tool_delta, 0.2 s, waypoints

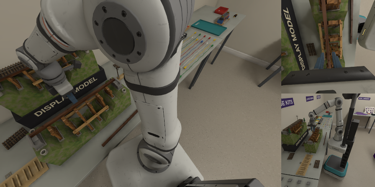R -301 438 301, 0 100 0, 73 0 -68, 24. Base. Head -29 53. Camera 676, 0 80 60, 100 0 0

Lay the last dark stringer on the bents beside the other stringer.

R500500500500500500500 B490500500 E500500
